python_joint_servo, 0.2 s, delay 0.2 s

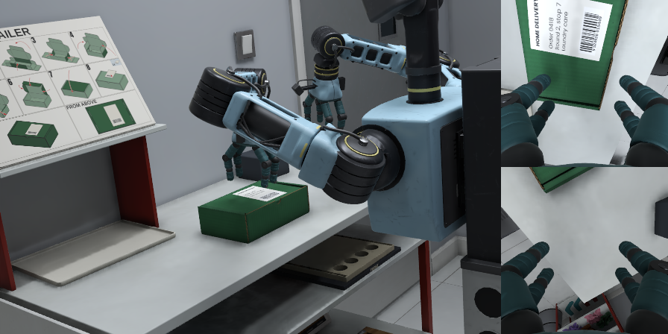R joints 107 55 -78 111 -86 108 -99, 457 -234 1053, 23 -11 -97, 88 -41 25, 80, tips 19 -48 131, 19 48 131, -19 48 131, -19 -49 131. L joints 120 16 -108 86 -66 82 -109, 490 24 987, 10 2 -99, -99 -11 -10, 79, tips 18 48 131, 19 -47 132, -19 -47 131, -19 47 132. Torso joints 611. Base. Camera -554 1180 1412, 65 -72 -25, -76 -65 -11
right.servo_j([1.864, 0.952, -1.369, 1.939, -1.507, 1.882, -1.726])
right.gripper.move(0.080)
right.move_thumb(0.019, -0.048, 0.131)
right.move_index(0.019, 0.048, 0.131)
right.move_middle(-0.019, 0.048, 0.131)
right.move_ring(-0.019, -0.049, 0.131)
left.servo_j([2.091, 0.271, -1.884, 1.497, -1.158, 1.437, -1.900])
left.gripper.move(0.079)
left.move_thumb(0.018, 0.048, 0.131)
left.move_index(0.019, -0.047, 0.132)
left.move_middle(-0.019, -0.047, 0.131)
left.move_ring(-0.019, 0.047, 0.132)
torso.move(0.611)
base.move(0.000, 0.000, 0.000)

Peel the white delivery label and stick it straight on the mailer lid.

right.servo_j([1.863, 0.953, -1.370, 1.939, -1.509, 1.882, -1.726])
right.move_middle(-0.019, 0.049, 0.131)
left.servo_j([2.273, 0.605, -1.943, 1.795, -1.207, 1.489, -1.762])
left.gripper.move(0.081)
left.move_thumb(0.018, 0.049, 0.131)
left.move_index(0.019, -0.049, 0.131)
left.move_middle(-0.019, -0.049, 0.131)
left.move_ring(-0.019, 0.049, 0.131)
